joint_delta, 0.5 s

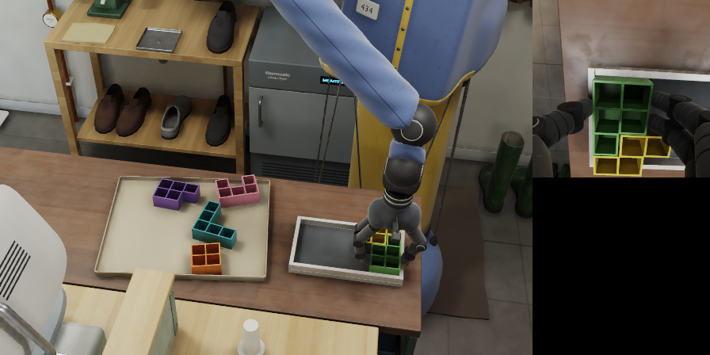R joints 115 -11 -121 95 -53 22 -97, 642 269 53, 0 -1 -100, 39 -92 1, 63, tips 0 -44 177, 15 42 178, -15 42 178. Torso joints 699. Base. Camera 1671 592 1266, -62 -39 -68, -53 85 1

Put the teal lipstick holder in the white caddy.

R500500500500500500500510t500496500i500505500m500505500 B500500500
